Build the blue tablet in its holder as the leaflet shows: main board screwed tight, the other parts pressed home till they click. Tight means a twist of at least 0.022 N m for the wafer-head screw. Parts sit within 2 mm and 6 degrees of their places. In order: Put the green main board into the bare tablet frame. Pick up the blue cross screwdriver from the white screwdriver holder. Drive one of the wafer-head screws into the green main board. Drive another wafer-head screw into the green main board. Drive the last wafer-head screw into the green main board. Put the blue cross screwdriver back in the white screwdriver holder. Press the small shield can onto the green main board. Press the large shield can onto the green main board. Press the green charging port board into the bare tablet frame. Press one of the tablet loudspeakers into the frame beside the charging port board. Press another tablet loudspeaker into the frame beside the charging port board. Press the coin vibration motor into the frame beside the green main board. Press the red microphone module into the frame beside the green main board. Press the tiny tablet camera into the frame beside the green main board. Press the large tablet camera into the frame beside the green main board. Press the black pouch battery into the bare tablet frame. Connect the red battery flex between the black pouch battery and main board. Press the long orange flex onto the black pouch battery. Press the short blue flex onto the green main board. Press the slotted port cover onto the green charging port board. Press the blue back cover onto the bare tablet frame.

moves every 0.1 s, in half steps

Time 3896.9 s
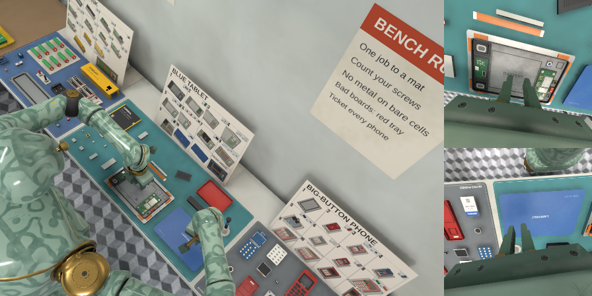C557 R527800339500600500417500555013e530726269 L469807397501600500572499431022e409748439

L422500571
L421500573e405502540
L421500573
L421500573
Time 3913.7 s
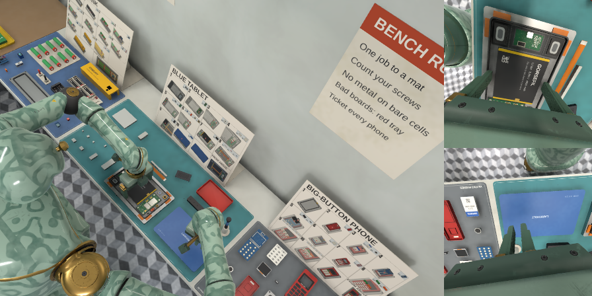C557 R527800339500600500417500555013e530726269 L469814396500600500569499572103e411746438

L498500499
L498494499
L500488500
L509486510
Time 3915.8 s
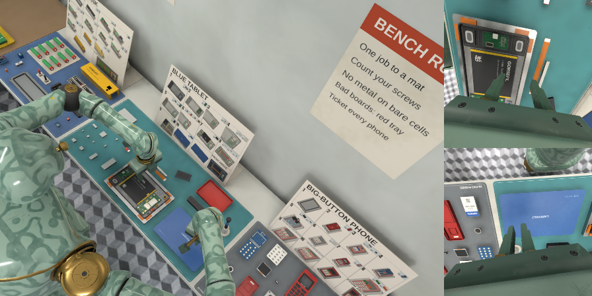C557 R527800339500600500417500555013e530726269 L475808409501600500575499566039e411743439

L462484549499564502500
L460494553499580502500
L460498548499582502500
L460500548500582500500
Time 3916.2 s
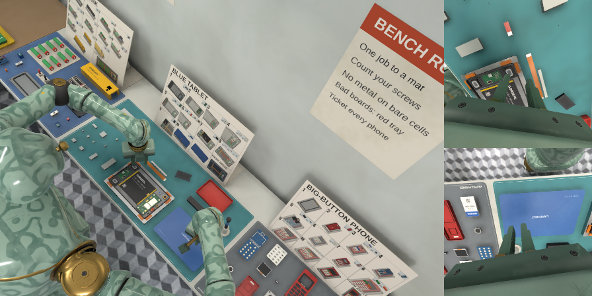C557 R527800339500600500417500555013e530726269 L467807419500600500599500516034e401744445

L462498549500582500500
L462500549500582500500
L462500549500582500500
L462504549502580501500
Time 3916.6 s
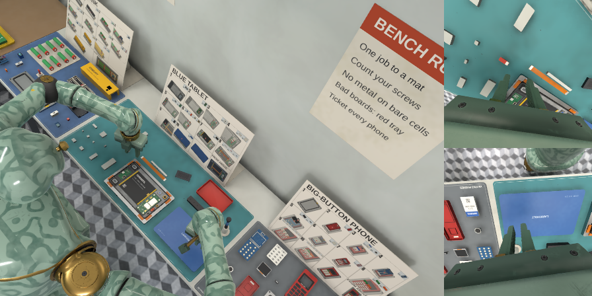C557 R527800339500600500417500555013e530726269 L459807430500600500590499457034e390746448

L462508549502574501500
L469514537500550500500
L478518526500526500500
L490512513
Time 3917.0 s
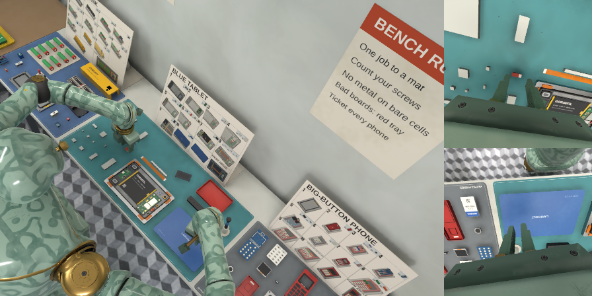C557 R527800339500600500417500555013e530726269 L453810437500600500572500431034e382749449

hold
L500500500500500500500
hold
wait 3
L498512499
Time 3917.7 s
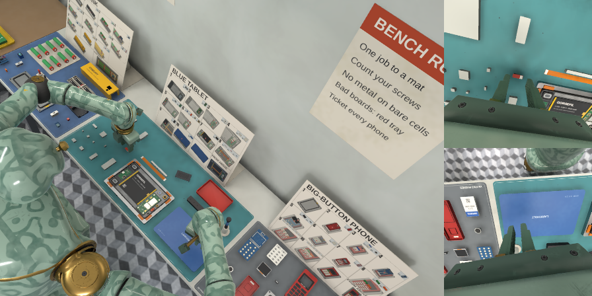C557 R527800339500600500417500555013e530726269 L453811438500600500572500431034e382749449

L497524501
L499526502
L500520500
L499512497
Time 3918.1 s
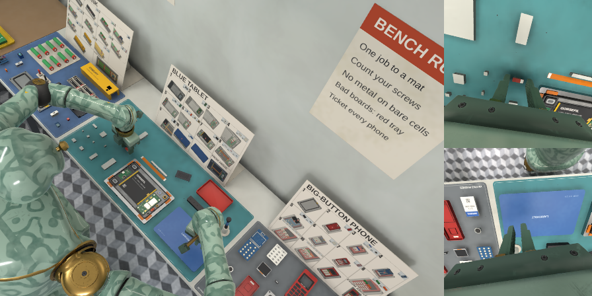C557 R527800339500600500417500555013e530726269 L453816438500600500572500431034e382752448

hold
L500500500
hold
hold
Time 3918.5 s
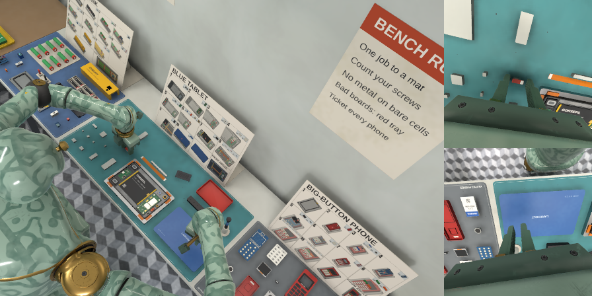C557 R527800339500600500417500555013e530726269 L453816438500600500572500431034e382752448

hold
L498498499500500500493
hold
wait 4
L500500500500500500494
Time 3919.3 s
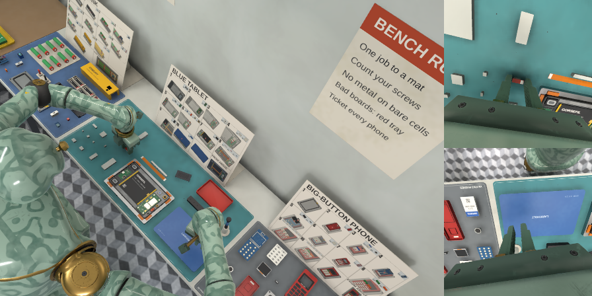C557 R527800339500600500417500555013e530726269 L453816438500600500572500431027e382752448

hold
hold
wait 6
L498500499500500500503
hold
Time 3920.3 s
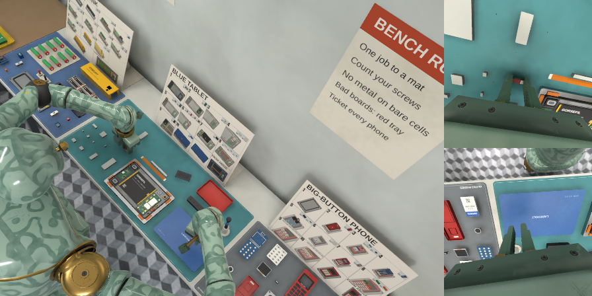C557 R527800339500600500417500555013e530726269 L453816438500600500572500431023e382752448

hold
L500498500
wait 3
L498500499500500500495
hold
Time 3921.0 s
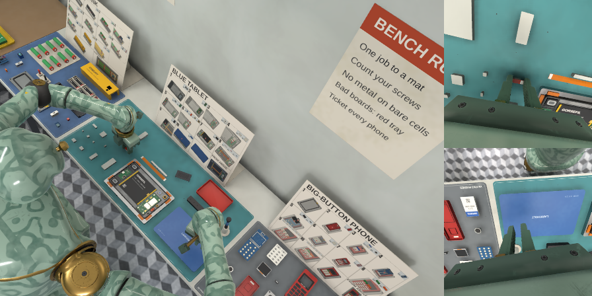C557 R527800339500600500417500555013e530726269 L453816438500600500572500431023e382752448

hold
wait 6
L500494500
L501486498
L504470491
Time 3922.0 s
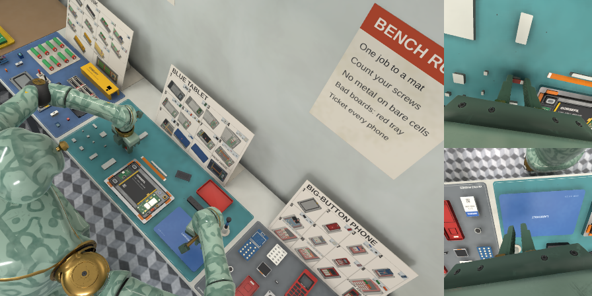C557 R527800339500600500417500555013e530726269 L453815438500600500572500431023e382752448

L511458479
L525460452
L538472427
L546486413
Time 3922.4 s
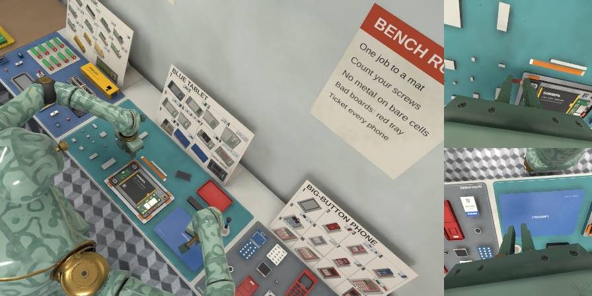C557 R527800339500600500417500555013e530726269 L459807426500600500572500431023e388748448

L549494410
L549498410
L548498412
L547498409
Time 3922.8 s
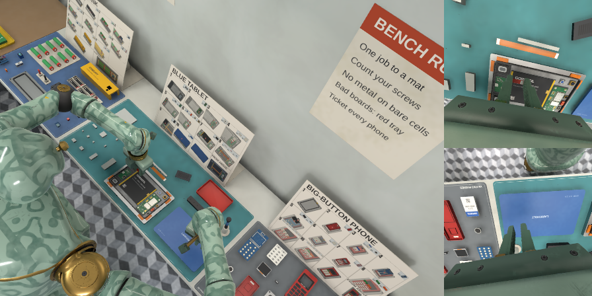C557 R527800339500600500417500555013e530726269 L470807407500600500572500431023e404748442

L547500409
L546506413
L542514422501500498500
L530522445
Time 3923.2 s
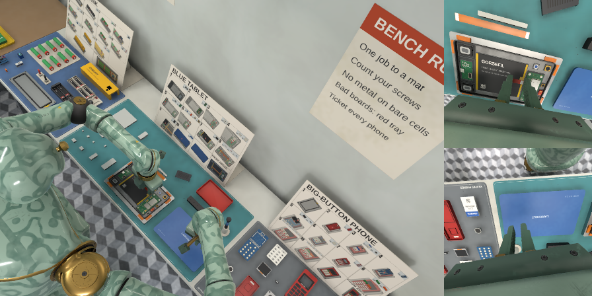C557 R527800339500600500417500555013e530726269 L478809392500600500572500431023e418749431

L516526468
L507518488
hold
hold
hold
